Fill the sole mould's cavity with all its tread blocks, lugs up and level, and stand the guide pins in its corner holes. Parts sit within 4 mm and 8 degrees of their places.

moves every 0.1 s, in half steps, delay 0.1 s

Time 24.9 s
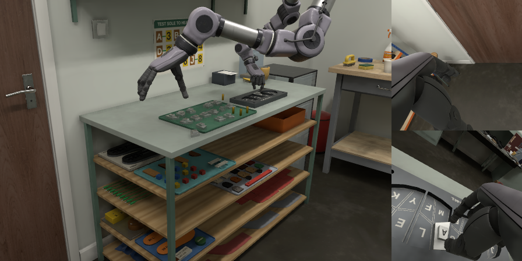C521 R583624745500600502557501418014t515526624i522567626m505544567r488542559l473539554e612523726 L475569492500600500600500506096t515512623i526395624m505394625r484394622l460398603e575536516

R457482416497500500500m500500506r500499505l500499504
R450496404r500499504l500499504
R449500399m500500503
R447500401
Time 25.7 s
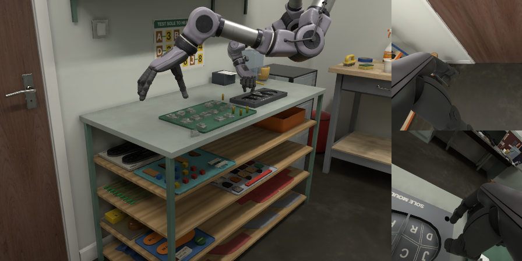C521 R563620708500600501557500418014t515526624i522567626m505544574r489540565l473537560e616532715 L475569492500600500600500506096t515512623i526395624m505394625r484394622l460398603e575536516

R449500399500498500500
R448500402
R449502399
R449502399
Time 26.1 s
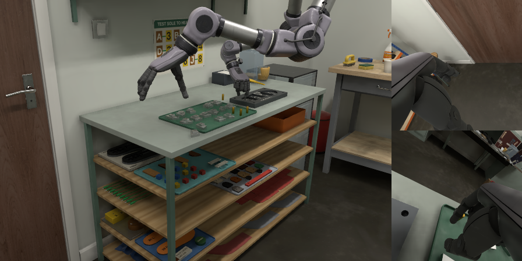C521 R553620687500600501558500418014t515526624i522567626m505544574r489540565l473537560e611543699 L475569492500600500600500506096t515512623i526395624m505394625r484394622l460398603e575536516

R450500401
R450500404
R451500408
R456502417
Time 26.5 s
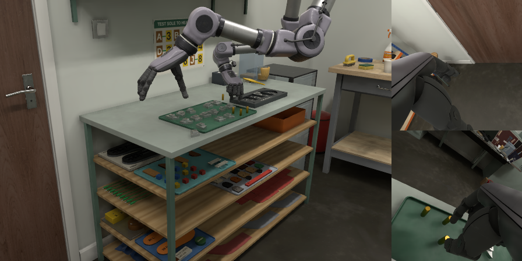C521 R542620667500600501558500418014t515526624i522567626m505544574r489540565l473537560e602550679 L475569492500600500600500506096t515512623i526395624m505394625r484394622l460398603e575536516

R462504427
R471514444
R478522456498498501500
R488526476
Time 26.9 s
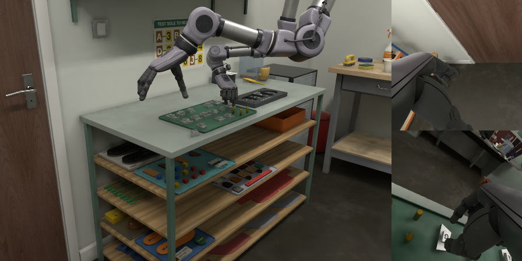C521 R535622653500600501558500418014t515526624i522567626m505544574r489540565l473537560e594551664 L475569492500600500600500506096t515512623i526395624m505394625r484394622l460398603e575536516

R495526491500500500500
R500518500
hold
hold
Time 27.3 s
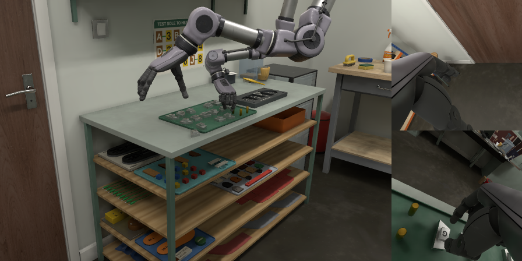C521 R534627651500600500558500419014t515526624i522567626m505544574r489540565l473537560e590551661 L475569492500600500600500506096t515512623i526395624m505394625r484394622l460398603e575536516

hold
R501510502
R503520503498500501500
R501524502
R501522502
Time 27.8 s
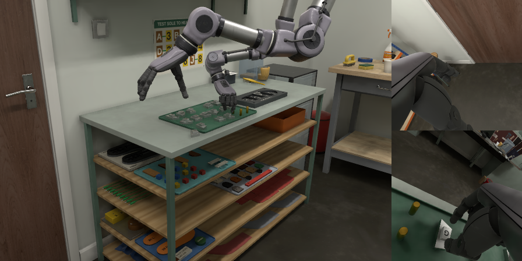C521 R534629652500600500558500419014t515526624i522567626m505544574r489540565l473537560e590551662 L475569492500600500600500506096t515512623i526395624m505394625r484394622l460398603e575536516

R500520500
R500514500
R500508500
hold
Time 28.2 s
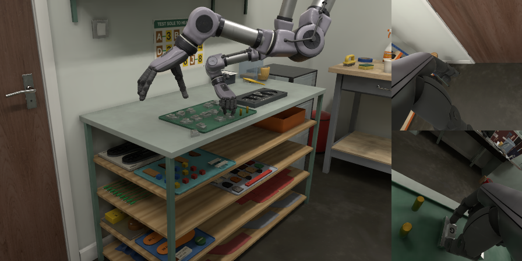C521 R535632652500600500558500419014t515526624i522567626m505544574r489540565l473537560e588551662 L475569492500600500600500506096t515512623i526395624m505394625r484394622l460398603e575536516

Rt500502500i500497500
Rt500505500i499494500
hold
Rt500505500i499493499
Rt500499500i499492499
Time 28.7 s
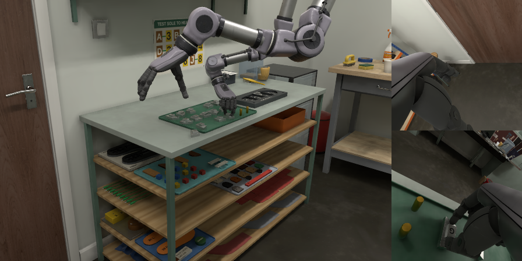C521 R535632651500600499558499419010t515529625i522564626m505544574r489540565l473537560e588551662 L475569492500600500600500506096t515512623i526395624m505394625r484394622l460398603e575536516

Rt500501499i500496499
Rt500506499i499493498l500500499
Rt501512497i499491496m500500497r500500497l500500498
Ri499490496l500500497
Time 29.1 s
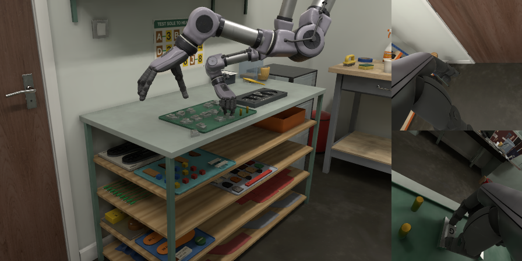C521 R535632651500600499558499419009t515528624i522562626m505544574r489540565l473537559e588551662 L475569492500600500600500506096t515512623i526395624m505394625r484394622l460398603e575536516

R498504501i499489496m500500497r500500497
R500502500i499489497m500500497r500500497l500500498
R500500500m500500497l500500498
R500498500m500500497r500500497l500500498
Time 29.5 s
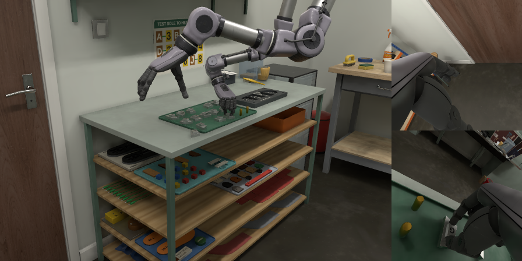C521 R534633652500600500558500419007t515531624i522562626m505544570r489540562l473537556e588551662 L475569492500600500600500506096t515512623i526395624m505394625r484394622l460398603e575536516

R498494501
R498484501m500500497r500501497l500501498
R500468500
R502456499
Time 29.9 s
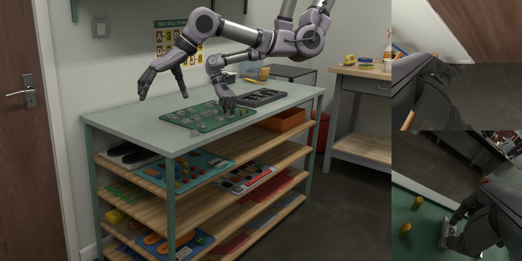C521 R534631652500600500558500419007t514530624i522562626m505544567r488541559l473538554e589551662 L475569492500600500600500506096t515512623i526395624m505394625r484394622l460398603e575536516

R502450499m500501497r500501498l500501498
R500452500
R500470500
hold
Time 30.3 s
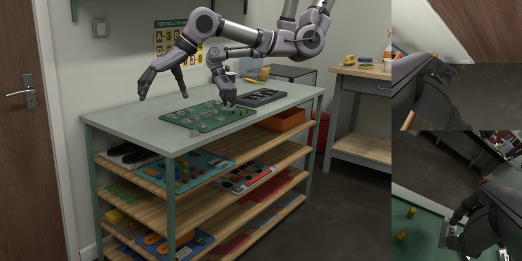C521 R534621652499600500558500419008t514530624i522562626m505545563r488542556l473539552e593551662 L475569492500600500600500506096t515512623i526395624m505394625r484394622l460398603e575536516

Rt503510498r500501500l500501499
R498500501
R501498504
R508498519
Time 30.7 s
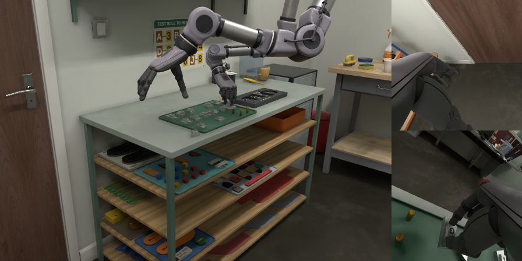C521 R534620652500600500558500419008t514530624i522562626m505545563r488543556l472540551e593551662 L475569492500600500600500506096t515512623i526395624m505394625r484394622l460398603e575536516

R518496537
R528494558
R535492570
R543492584499502498500
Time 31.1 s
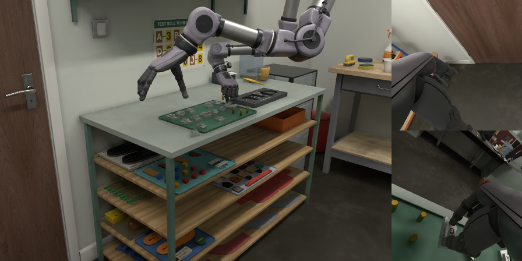C521 R538619658500600500558500419008t515530625i522562626m505545563r488543556l472540551e597551668 L475569492500600500600500506096t515512623i526395624m505394625r484394622l460398603e575536516

R548492593
R549494598502502499500
R550494596502502499500
R549496598
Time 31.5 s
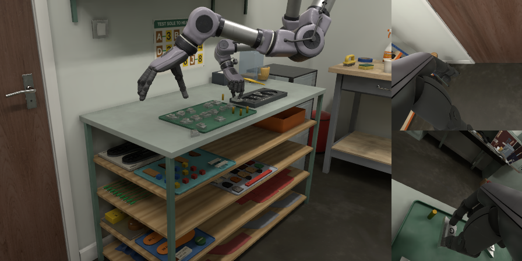C521 R547618677500600500557500418008t515530625i522562626m505545563r488543556l472540551e606548687 L475569492500600500600500506096t515512623i526395624m505394625r484394622l460398603e575536516

R550496599499502498500
R549498598
R549500598
R549500598500502500500
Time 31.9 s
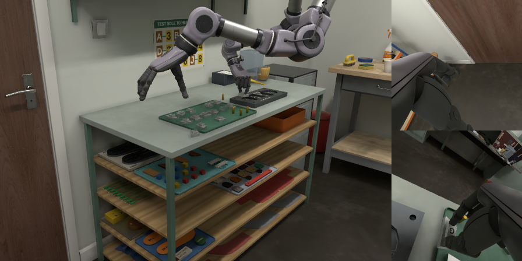C521 R557617697501600500556499417008t515530625i522562626m505545563r488543556l472540551e613539707 L475569492500600500600500506096t515512623i526395624m505394625r484394622l460398603e575536516

R549500598
R550500599
R549500598500502500500
R545500590
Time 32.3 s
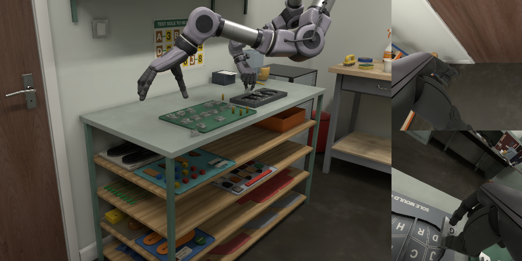C521 R568617717501600500555499417008t515530625i522562626m505545563r488543556l472540551e616526722 L475569492500600500600500506096t515512623i526395624m505394625r484394622l460398603e575536516

R544500586
R539506574502500499500
R532516562
R518530537
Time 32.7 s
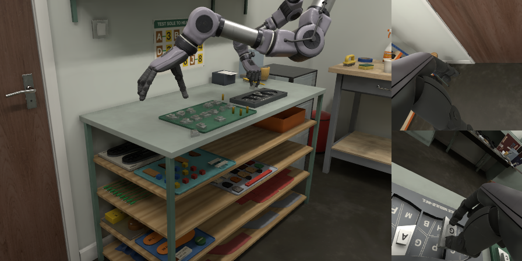C521 R577618735501600500555499416008t515530625i522562626m505545563r488543556l472540551e616519729 L475569492500600500600500506096t515512623i526395624m505394625r484394622l460398603e575536516

R510540518
R504538505
R500528500
R500516500
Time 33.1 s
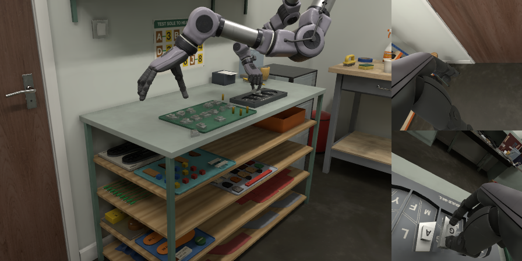C521 R580624740502600500555499416008t515530625i522562626m505545563r488543556l472540551e612524725 L475569492500600500600500506096t515512623i526395624m505394625r484394622l460398603e575536516

hold
hold
hold
hold
R500502500501498502500
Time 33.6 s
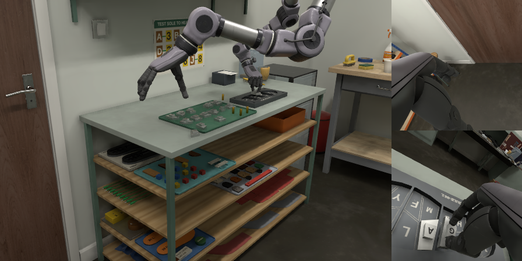C521 R580626740502600500555499416008t515530625i522562626m505545563r488543556l472540551e611526723 L475569492500600500600500506096t515512623i526395624m505394625r484394622l460398603e575536516

R500504500503496503500
R500506497
R500508497
R498508501
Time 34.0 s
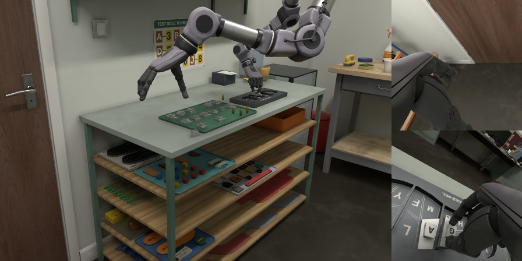C521 R580627740500600501556501417008t515530625i522562626m505545563r488543556l472540551e612526723 L475569492500600500600500506096t515512623i526395624m505394625r484394622l460398603e575536516

R498508504
R500510506
R500510503
R498508501
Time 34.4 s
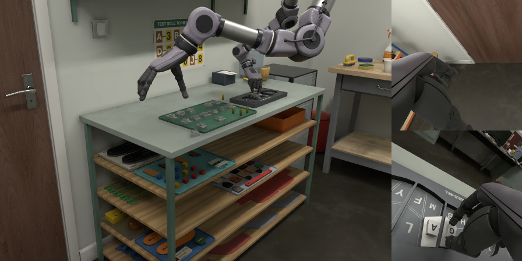C521 R579629741500600501556501417008t515530625i522562626m505545563r488543556l472540551e610528721 L475569492500600500600500506096t515512623i526395624m505394625r484394622l460398603e575536516

R500506503
hold
R500500506
hold
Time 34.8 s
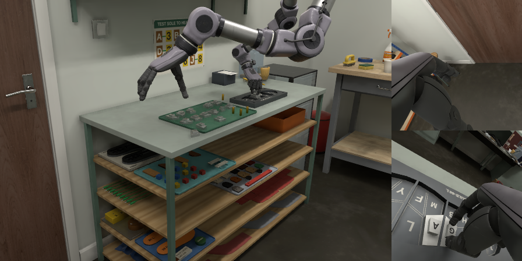C521 R579630741500600501556501417008t515530625i522562626m505545563r488543556l472540551e608529720 L475569492500600500600500506096t515512623i526395624m505394625r484394622l460398603e575536516

R500500503501500502500
hold
hold
R500500503500500500500t502507498i499492498
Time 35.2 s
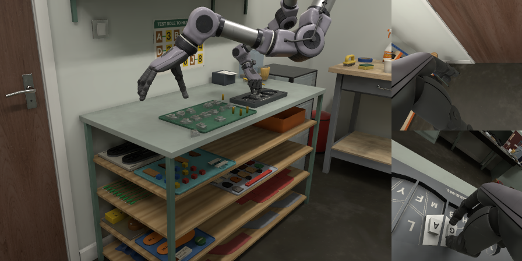C521 R579630741500600501556501417008t515531625i522562626m505545563r488543556l472540551e608529721 L475569492500600500600500506096t515512623i526395624m505394625r484394622l460398603e575536516

Rt501502499i500497499
Rt500499500i500501500
hold
Rt500499500
Rt500499500i500500499
Rt500497500i500502500
Rt500496500i500504500
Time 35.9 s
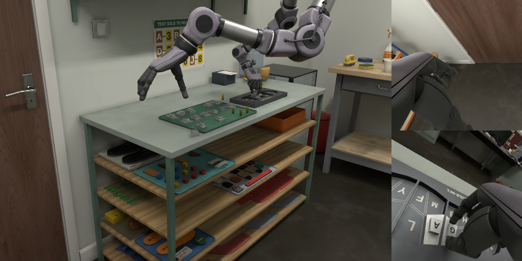C521 R579630741500600501556501417011t514529624i522565626m505545563r488543556l472540551e608529721 L475569492500600500600500506096t515512623i526395624m505394625r484394622l460398603e575536516

Ri500504500
Ri500504500
Ri500502500
Ri500499500
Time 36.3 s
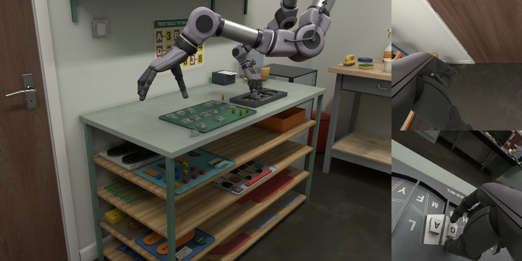C521 R579630741500600501556501417016t514526624i522569626m505545563r488543556l472540551e608529721 L475569492500600500600500506096t515512623i526395624m505394625r484394622l460398603e575536516

R500494500i500499500
R500482500
R497468500m500499504r500499503l500499503
R490456488500508500500t501501500i500499500m500499506r500499505l501498505
R475452471500516500500m500500506r500499505l501498506
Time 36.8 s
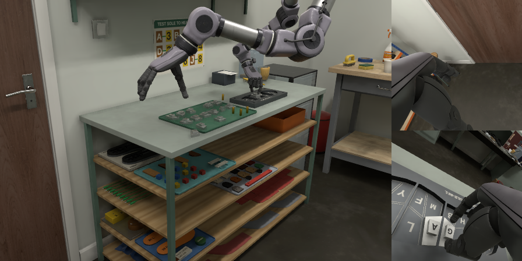C521 R579627741500600502556501417016t514525624i522568626m505544564r488543556l472540551e611526723 L475569492500600500600500506096t515512623i526395624m505394625r484394622l460398603e575536516

R453466445497528500500m500500506r500499505l500499505
R437486425496538498500m500500505r500499505l500500504
R427498410496546498500m500500504r500499504
R427500410497546500500r500499503
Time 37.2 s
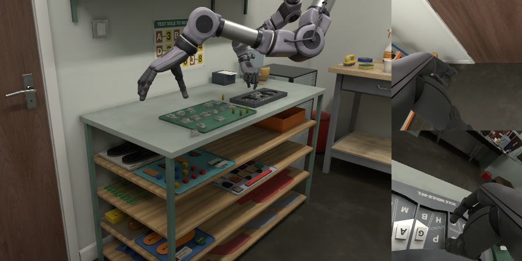C521 R571620731501600501540501408014t515526624i522567626m505544572r489541563l473538558e614522727 L475569492500600500600500506096t515512623i526395624m505394625r484394622l460398603e575536516

R426500413498546501500
R425500412496546501500m500500501
R424500410496548501500
R422498411498548501500
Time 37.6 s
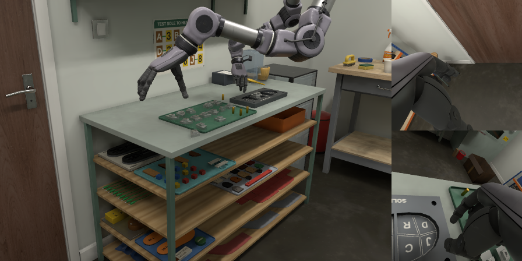C521 R556620713502600499509499400014t515526624i522567626m505544574r489540566l473538559e614527722 L475569492500600500600500506096t515512623i526395624m505394625r484394622l460398603e575536516

R426500413498546501500
R426500413497546503500
R425500409497546503500
R425500412498546501500
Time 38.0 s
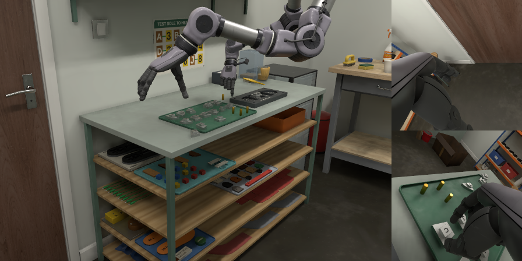C521 R540620695501600497475497403014t515526624i522567626m505544574r489540566l473538559e613536712 L475569492500600500600500506096t515512623i526395624m505394625r484394622l460398603e575536516

R425500412498546501500
R426500413498546501500
R428500412498546501500
R432500416500542503500
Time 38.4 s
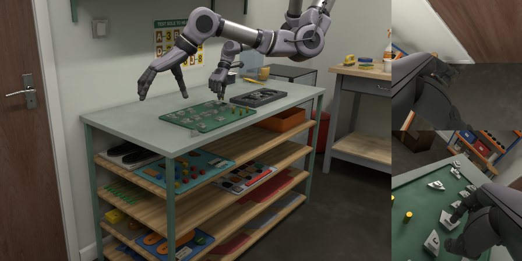C521 R524620677499600496445496416014t515526624i522567626m505544574r489540566l473538559e611545694 L475569492500600500600500506096t515512623i526395624m505394625r484394622l460398603e575536516

R439502425500538503500
R446506433500534503500
R456514448501528502500
R468522462501520502500
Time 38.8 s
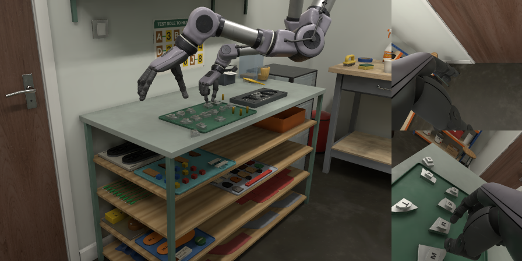C521 R511620661497600495424494435014t515526624i522567626m505544574r489540566l473538559e606551674 L475569492500600500600500506096t515512623i526395624m505394625r484394622l460398603e575536516

R483528477500512500500
R495528491
R500518500
R501506502
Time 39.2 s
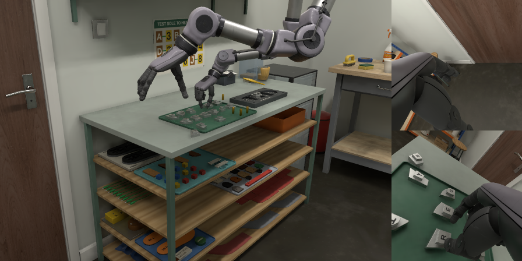C521 R507625656497600495418494443014t515526624i522567626m505544574r489540566l473538559e602552666 L475569492500600500600500506096t515512623i526395624m505394625r484394622l460398603e575536516

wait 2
R500500500
hold
R500502500
R503512500
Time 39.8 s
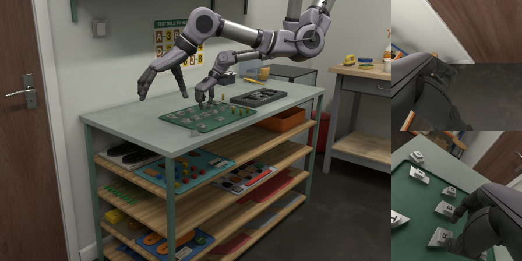C521 R507626656496600495418494443014t515526624i522567626m505544574r489540566l473538559e602552666 L475569492500600500600500506096t515512623i526395624m505394625r484394622l460398603e575536516

R503522500501498502500
R503526500
R502524499
R500520500
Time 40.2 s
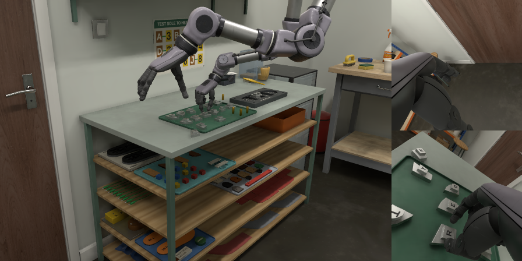C521 R507630656496600496419494442014t515526624i522567626m505544574r489540566l473538559e601552666 L475569492500600500600500506096t515512623i526395624m505394625r484394622l460398603e575536516

R500516500
hold
R501504502
hold
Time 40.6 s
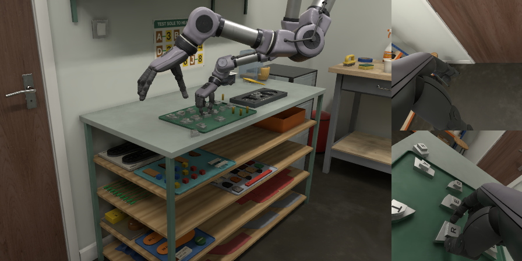C521 R507633656496600496419494442014t515526624i522567626m505544574r489540566l473538559e600552666 L475569492500600500600500506096t515512623i526395624m505394625r484394622l460398603e575536516

Ri500495500
Ri500494500
Ri500493500
Ri500493499
Rt500504499
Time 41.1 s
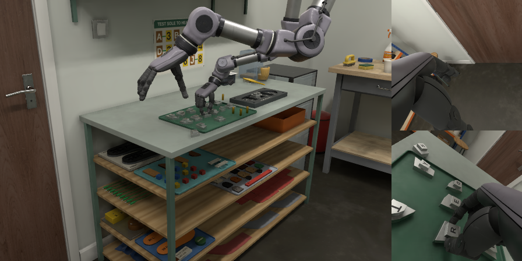C521 R507633656496600496419494442012t515526624i522563626m505544574r489540566l473538559e600552666 L475569492500600500600500506096t515512623i526395624m505394625r484394622l460398603e575536516

R502502499t500508498i499492497m500500497r500500498l500500498
Rt500510498i499491496r500500497
Rt501510498i499490496m500500497l500500497
Rm500500497r500500497
